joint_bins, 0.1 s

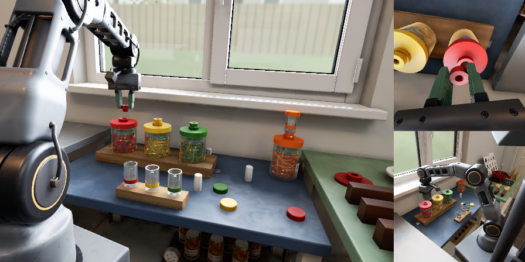R joints -22 23 83 0 75 -7, 512 181 198, -1 0 -100, -48 88 0, 26. Torso joints 404. Base. Camera -116 -356 338, 88 38 -27, 41 -91 5

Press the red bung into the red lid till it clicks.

127 130 126 128 127 129 37 128 128 128 128
